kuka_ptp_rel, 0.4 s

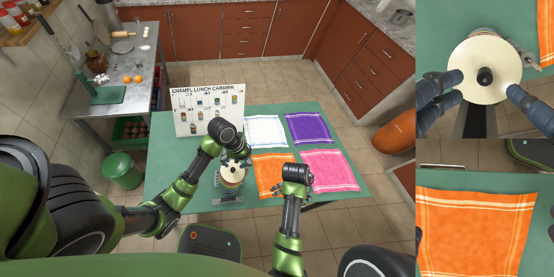R joints 3 -13 119 -35 -86 -122, 399 -301 952, -1 0 -100, -42 91 1, 126, tips 0 -75 146, 12 74 147, -12 74 147. L joints -29 6 119 36 -102 131, 412 -36 1066, 1 0 -100, -5 -100 0, 43, tips 0 31 145, 12 -30 146, -12 -30 146. Torso joints 751. Base. Camera 100 13 1742, 52 11 -85, 21 -98 0

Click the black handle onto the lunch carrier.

L: PTP_REL {A1 6.91, A2 -5.22, A3 7.46, A4 0.39, A5 -0.89, A6 -4.55}
L: GRIP(44.1)
